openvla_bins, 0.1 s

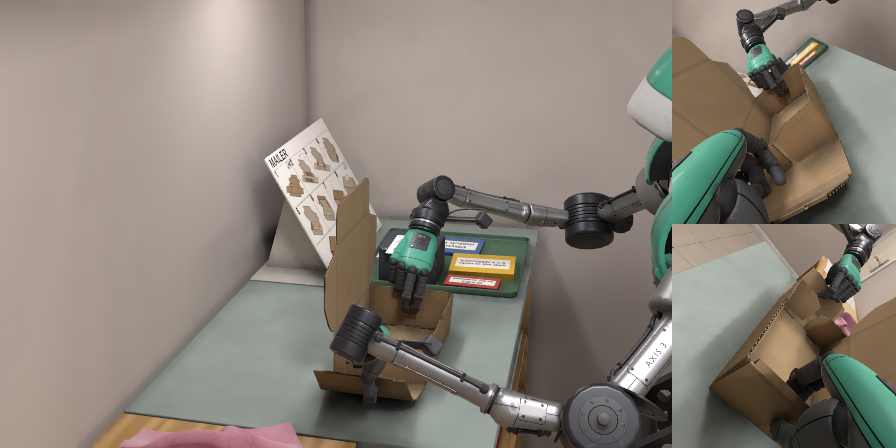R 140 151 1787, -19 94 29, -25 24 -94, 3, tips 16 41 122, 23 59 124, 6 59 123, -10 44 56, -22 42 51. L 59 242 1493, 1 80 60, -15 59 -79, 19, tips 16 -18 106, 18 -61 108, 6 -43 74, -10 -40 66, -22 -39 60. Base. Camera 736, -1 -95 -31

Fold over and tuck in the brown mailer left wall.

128 128 128 128 128 128 1 128 128 128 128 128 128 128 128 128 128 128 128 128 128 128 128 128 127 127 128 128 45 128 128 128 129 129 128 128 128 128 128 128 128 128 128 128 128 128 128
